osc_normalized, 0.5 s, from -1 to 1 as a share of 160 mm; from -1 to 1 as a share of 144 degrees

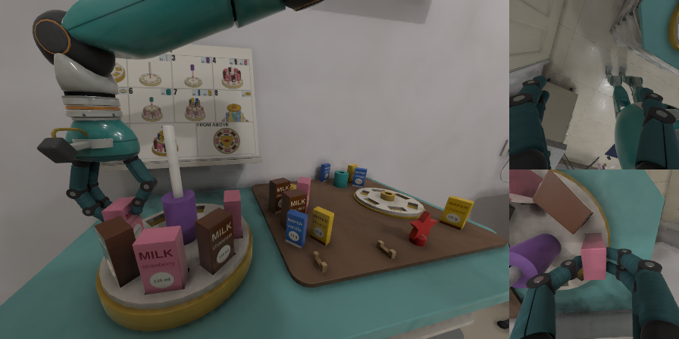R 526 -13 110, 1 0 -100, 42 91 1, 25, tips 0 -21 145, 12 21 146, -12 21 146. L 312 325 323, 0 0 -100, 0 -100 0, 126, tips 0 75 145, 12 -74 147, -12 -74 147. Base. Head -35 18. Camera 184 -53 263, 78 -54 -31, -57 -82 0

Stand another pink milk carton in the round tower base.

[0.002, -0.003, -0.007, 0.000, 0.000, 0.000, 0.47, 0.000, -0.116, 0.028, 0.000, 0.102, 0.024, 0.000, 0.109, 0.026, 0.000, 0.000, 0.000, 0.000, 0.000, 0.000, -1.00, 0.000, 0.000, 0.000, 0.000, 0.000, 0.000, 0.000, 0.000, 0.000, 0.000, 0.000, 0.000, 0.000, 0.000]
